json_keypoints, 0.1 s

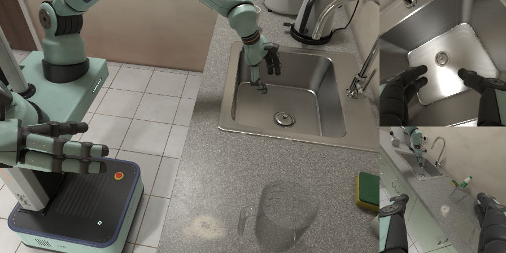R 437 -374 1184, 80 46 -38, 59 -69 41, 152, tips 0 -92 177, 15 90 178, -15 90 178. L 821 207 945, 46 5 -88, -32 -92 -22, 71, tips 0 47 176, 15 -45 178, -15 -48 178. Camera 703 -726 1645, -12 68 -73, 98 18 1
{"right": {"points": [340.2, -429.8, 1229.0, 385.7, -314.8, 1148.2, 487.6, -434.1, 1219.5], "thumb": [0.0, -91.8, 176.7], "index": [15.2, 90.1, 178.2], "middle": [-15.2, 90.1, 178.2]}, "left": {"points": [765.8, 200.5, 1051.5, 806.8, 164.9, 935.3, 835.9, 248.2, 955.3], "thumb": [0.0, 46.7, 176.3], "index": [15.2, -44.8, 178.1], "middle": [-15.2, -47.9, 178.1]}}

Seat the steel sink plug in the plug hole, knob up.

{"right": {"points": [340.2, -429.5, 1228.9, 385.8, -314.6, 1148.0, 487.5, -434.0, 1219.4]}, "left": {"points": [734.6, 196.6, 1079.0, 774.7, 161.7, 962.5, 803.5, 244.3, 982.1], "thumb": [0.0, 46.8, 176.3], "index": [15.2, -45.3, 178.1], "middle": [-15.2, -45.4, 178.1]}}
